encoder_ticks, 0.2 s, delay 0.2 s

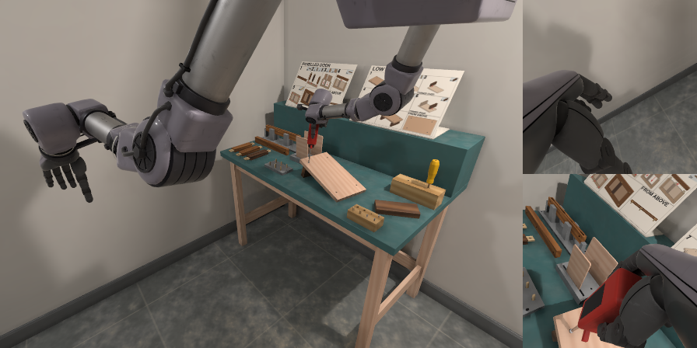R joints 13 14 62 -28 -50 81, 532 -487 252, 19 -3 -98, 42 -90 11, 35, tips 8 20 123, 22 69 125, 5 72 124, -12 43 55, -28 40 51. L joints 21 20 75 22 -60 -6, 594 423 335, 0 0 -100, -100 0 0, 96, tips 15 12 123, 26 -105 124, 5 -106 125, -16 -106 122, -40 -102 103. Torso joints 795. Base. Camera -154 489 669, 65 -60 -47, -70 -72 -4
2190,2205,2748,1731,1480,2972,35,8,20,123,22,69,125,5,72,124,-12,43,55,-28,40,51,2289,2274,2898,2300,1367,1980,96,15,12,123,26,-105,124,5,-106,125,-16,-106,122,-40,-102,103,795,0,0,2048

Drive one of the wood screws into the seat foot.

2202,2196,2698,1705,1489,3000,20,18,55,113,21,54,120,5,55,119,-12,43,56,-28,40,51,2286,2276,2903,2302,1364,1982,96,15,12,123,26,-105,124,5,-106,125,-16,-106,122,-40,-102,103,794,0,0,2048
